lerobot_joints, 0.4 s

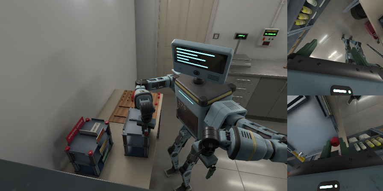R joints 105 3 -83 83 -88 97 -150, 437 59 264, 1 0 -100, -77 64 0, 26. L joints 23 109 4 131 113 -88 40, 286 392 317, 0 0 -100, 0 -100 0, 110. Torso joints 498. Base. Camera 694 672 1032, -30 -76 -58, -93 37 0
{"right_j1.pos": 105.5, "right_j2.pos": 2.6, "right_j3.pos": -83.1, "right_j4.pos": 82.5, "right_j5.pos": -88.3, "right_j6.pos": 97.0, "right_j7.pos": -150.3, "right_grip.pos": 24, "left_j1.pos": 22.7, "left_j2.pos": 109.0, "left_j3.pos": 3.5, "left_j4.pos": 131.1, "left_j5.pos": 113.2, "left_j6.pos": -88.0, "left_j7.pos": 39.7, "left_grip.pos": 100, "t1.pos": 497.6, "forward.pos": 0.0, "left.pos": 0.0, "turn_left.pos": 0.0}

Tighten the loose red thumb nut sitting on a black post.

{"right_j1.pos": 105.4, "right_j2.pos": 2.6, "right_j3.pos": -83.5, "right_j4.pos": 82.4, "right_j5.pos": -87.9, "right_j6.pos": 96.6, "right_j7.pos": -111.0, "right_grip.pos": 0, "left_j1.pos": 22.6, "left_j2.pos": 109.1, "left_j3.pos": 3.7, "left_j4.pos": 131.0, "left_j5.pos": 113.3, "left_j6.pos": -88.1, "left_j7.pos": 39.7, "left_grip.pos": 100, "t1.pos": 497.2, "forward.pos": 0.0, "left.pos": -0.1, "turn_left.pos": 0.0}
